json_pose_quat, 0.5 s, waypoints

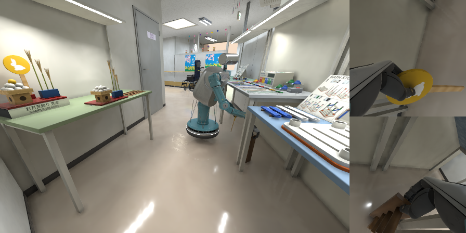R 647 -173 332, -3 5 -100, 85 -52 -5, 6, tips 15 33 124, 22 54 125, 5 55 125. L 372 312 347, -9 46 -88, -99 -16 2, 3, tips 14 -35 124, 19 -53 126, 4 -54 125. Base. Camera 634 -1606 1036, -54 76 -37, 82 57 -1
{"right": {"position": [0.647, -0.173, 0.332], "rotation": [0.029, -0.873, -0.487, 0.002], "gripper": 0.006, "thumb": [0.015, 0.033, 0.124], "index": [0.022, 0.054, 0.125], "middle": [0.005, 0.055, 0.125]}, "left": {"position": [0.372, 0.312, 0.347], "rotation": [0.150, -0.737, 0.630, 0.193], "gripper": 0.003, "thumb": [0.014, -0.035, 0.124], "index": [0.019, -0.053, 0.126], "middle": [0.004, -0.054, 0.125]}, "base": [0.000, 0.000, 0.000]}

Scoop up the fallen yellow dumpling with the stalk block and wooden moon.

{"right": {"position": [0.623, -0.159, 0.333], "rotation": [0.030, -0.873, -0.487, 0.003], "gripper": 0.000, "thumb": [0.021, 0.062, 0.111], "index": [0.019, 0.030, 0.112], "middle": [0.005, 0.045, 0.120]}, "left": {"position": [0.372, 0.311, 0.347], "gripper": 0.000, "thumb": [0.015, -0.059, 0.115], "index": [0.019, -0.036, 0.119], "middle": [0.004, -0.047, 0.122]}}
